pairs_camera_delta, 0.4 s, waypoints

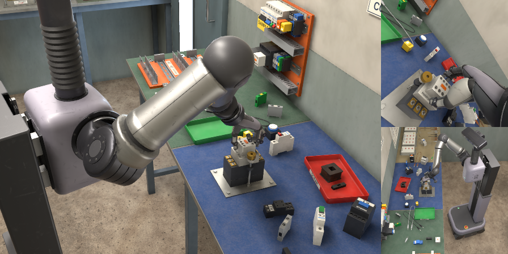R 156 47 1128, 1 83 56, 94 -19 27, 49, tips 12 8 105, 20 70 106, 5 70 105, -8 34 55. Base. Camera 792, 0 -83 -55

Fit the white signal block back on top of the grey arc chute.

position x=-15 y=-47 z=-38 grip=+14 thumb thumb_x=+0 thumb_y=-7 thumb_z=+0 index index_x=-1 index_y=+6 index_z=+0 middle middle_x=+0 middle_y=+7 middle_z=+0 ring ring_x=+0 ring_y=+0 ring_z=+0 | base forward=+0 left=+0 turn_left=+0.0
